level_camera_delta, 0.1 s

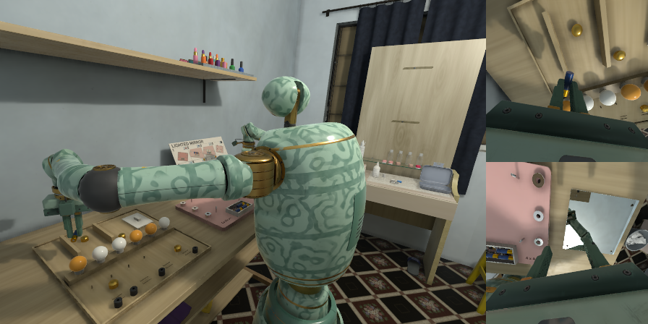R 40 355 1189, 0 100 1, 24 -1 97, 61. L -485 402 602, 0 100 0, 91 0 41, 13. Base. Camera 500, 1 26 97, 100 -5 0

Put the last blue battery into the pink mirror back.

R500500500 L541490529500529499488 B500500500
